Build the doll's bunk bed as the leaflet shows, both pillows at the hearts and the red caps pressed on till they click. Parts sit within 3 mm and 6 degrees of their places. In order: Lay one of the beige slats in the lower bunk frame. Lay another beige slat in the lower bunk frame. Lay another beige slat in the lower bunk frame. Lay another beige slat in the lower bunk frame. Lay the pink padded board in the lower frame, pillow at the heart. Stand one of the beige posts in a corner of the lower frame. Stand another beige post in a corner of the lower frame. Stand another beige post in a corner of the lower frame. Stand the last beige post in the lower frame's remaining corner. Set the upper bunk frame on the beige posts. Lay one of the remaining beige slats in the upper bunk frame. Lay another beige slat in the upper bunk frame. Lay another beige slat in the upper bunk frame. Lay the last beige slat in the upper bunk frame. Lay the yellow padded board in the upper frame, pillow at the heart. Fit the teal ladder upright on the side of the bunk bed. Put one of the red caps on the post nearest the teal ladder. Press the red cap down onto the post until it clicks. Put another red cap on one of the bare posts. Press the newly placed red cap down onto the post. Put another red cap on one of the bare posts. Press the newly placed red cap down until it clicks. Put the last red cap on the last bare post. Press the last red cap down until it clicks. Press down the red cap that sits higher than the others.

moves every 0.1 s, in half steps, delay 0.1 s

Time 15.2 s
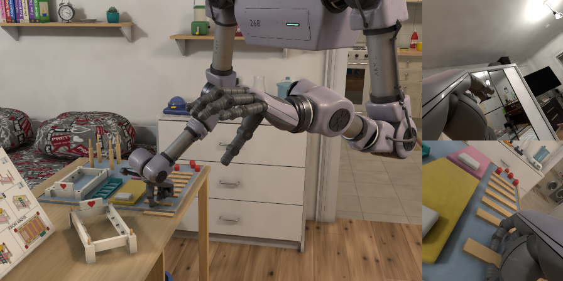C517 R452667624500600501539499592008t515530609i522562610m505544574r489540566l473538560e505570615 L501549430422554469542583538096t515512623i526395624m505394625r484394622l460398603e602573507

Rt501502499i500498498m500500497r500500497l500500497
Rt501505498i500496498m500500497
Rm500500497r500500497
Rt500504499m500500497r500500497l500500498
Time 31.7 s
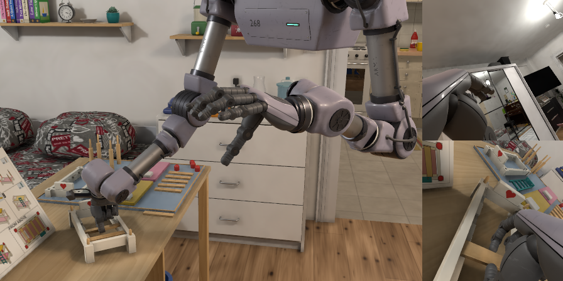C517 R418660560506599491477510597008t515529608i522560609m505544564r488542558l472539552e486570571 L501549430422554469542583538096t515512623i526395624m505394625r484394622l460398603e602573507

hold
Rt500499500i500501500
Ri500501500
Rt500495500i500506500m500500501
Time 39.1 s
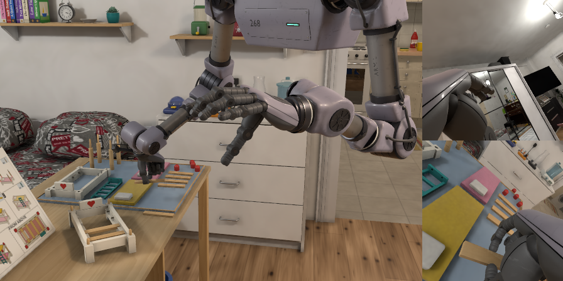C517 R444648626507600493523505597008t515530608i522560609m505544565r488542558l473539553e503562633 L501549430422554469542583538096t515512623i526395624m505394625r484394622l460398603e602573507

R446460411490480493500
R444472410490478493500
R445484406490478493500
R445496406490478493500
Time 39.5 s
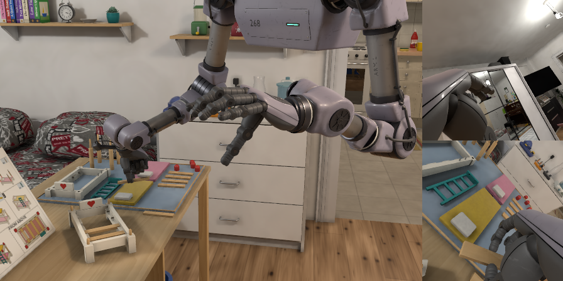C517 R433641607514598488508511599008t515530608i522560609m505544565r488542558l473539553e497567623 L501549430422554469542583538096t515512623i526395624m505394625r484394622l460398603e602573507

R444506407490478493500
R446522411490480493500
R448534412489480495500
R453542418491480496500
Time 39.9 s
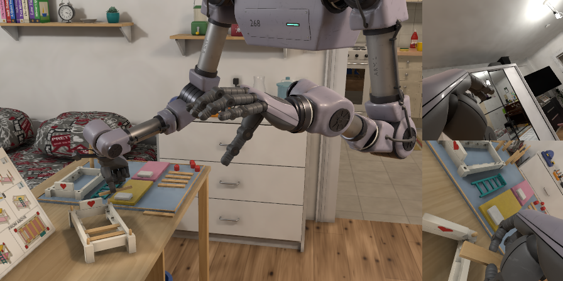C517 R422643588521596483494519598008t515530608i522560609m505544565r488542558l473539553e489571604 L501549430422554469542583538096t515512623i526395624m505394625r484394622l460398603e602573507

R457542428492482497500
R465538441493486496500
R474528456494490498500
R487516477
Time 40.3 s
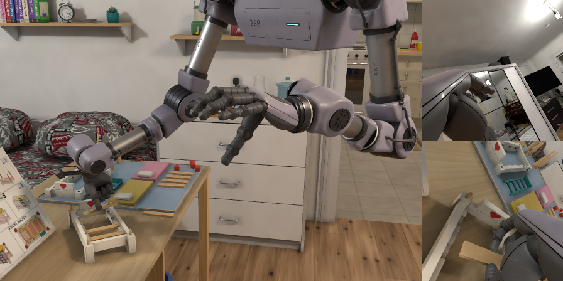C517 R414651572527594480483525595008t515530608i522560609m505544565r488542558l473539553e478569583 L501549430422554469542583538096t515512623i526395624m505394625r484394622l460398603e602573507

hold
hold
hold
hold
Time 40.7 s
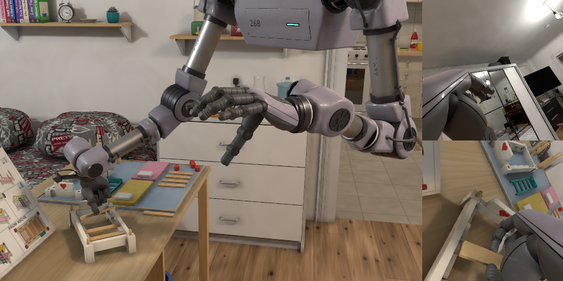C517 R414652571527594480482525595008t515530608i522560609m505544565r488542558l473539553e477568582 L501549430422554469542583538096t515512623i526395624m505394625r484394622l460398603e602573507

R499510502503502499500
R498518503506504499500
R497518501
R495514497
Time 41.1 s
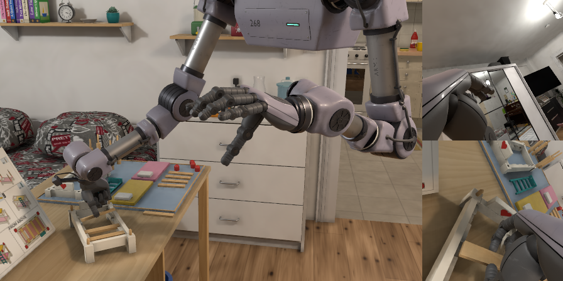C517 R413655572527595482484523596008t515530608i522560609m505544565r488542558l473539553e475567580 L501549430422554469542583538096t515512623i526395624m505394625r484394622l460398603e602573507

R497512498
R495510497
R498512499497500508500
R500512500493500514500
